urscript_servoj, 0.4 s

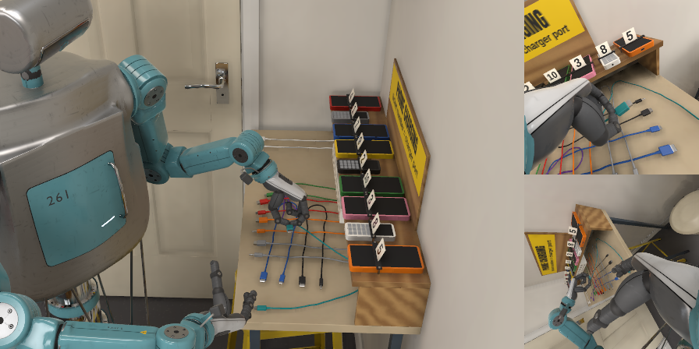R joints 55 8 -64 57 -60 62 -124, 432 125 201, -59 78 21, 35 48 -80, 96, tips 15 -12 123, 21 106 124, 4 106 125. L joints -17 13 32 132 21 -77 33, 334 420 110, 22 -23 -95, -73 -69 0, 0, tips 17 -38 106, 19 -52 108, 7 -44 64. Torso joints 414. Base. Camera 1081 -513 1072, -55 62 -56, 74 67 0
servoj([0.9555, 0.1321, -1.1183, 0.9977, -1.0403, 1.0908, -2.1591]) # right
rq_move(0) # right
set_thumb([0.015, -0.012, 0.123]) # right
set_index([0.021, 0.106, 0.124]) # right
set_middle([0.004, 0.106, 0.125]) # right
servoj([-0.3011, 0.2220, 0.5623, 2.2983, 0.3662, -1.3495, 0.5783]) # left
rq_move(255) # left
set_thumb([0.017, -0.038, 0.106]) # left
set_index([0.019, -0.052, 0.108]) # left
set_middle([0.007, -0.044, 0.064]) # left
set_torso([0.414])
set_base([0.000, 0.000, 0.0000])

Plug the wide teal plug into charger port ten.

servoj([0.9548, 0.1306, -1.1181, 0.9934, -1.0400, 1.0915, -2.1624]) # right
servoj([-0.2489, 0.2100, 0.4620, 2.2754, -0.0757, -1.4877, 1.1080]) # left
rq_move(254) # left
set_thumb([0.020, -0.057, 0.094]) # left
set_index([0.023, -0.035, 0.095]) # left
set_middle([0.007, -0.044, 0.063]) # left
set_base([0.000, 0.000, -0.0001])
